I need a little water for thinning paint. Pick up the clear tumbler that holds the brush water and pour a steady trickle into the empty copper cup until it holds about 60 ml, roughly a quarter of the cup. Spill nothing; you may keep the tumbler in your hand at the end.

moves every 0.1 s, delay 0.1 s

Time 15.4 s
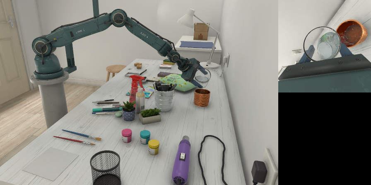C523 R586598518576562517459567438075

R499487496482501503500
R499491497483500503500
R500495497484500503500
R500497500484500504500
R500498500484500504500
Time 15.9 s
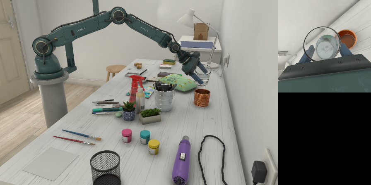C523 R585593516572569495455541421075

R500497501484500503500
R500497502484500503500
R500497502485500503500
R500497501486500503500
R500497499488501502500
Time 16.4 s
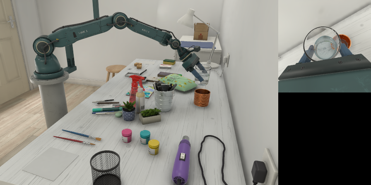C523 R585592517567570475453515413075

R499498499491501502500
R499499499495500501500
R500498500
R500498500499500500500
hold
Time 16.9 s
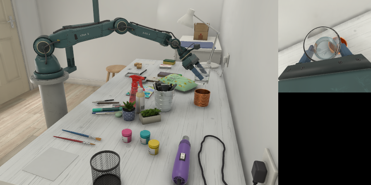C523 R585592516565568466452501412075

R500500500
hold
hold
hold
hold
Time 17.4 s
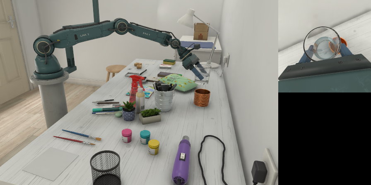C523 R585592516565568465452501412075

hold
hold
hold
hold
hold
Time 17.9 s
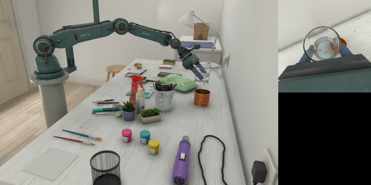C523 R585592516565568465452501412075

hold
hold
hold
hold
hold
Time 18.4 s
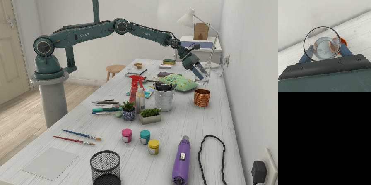C523 R585592516565568465452501412075

done
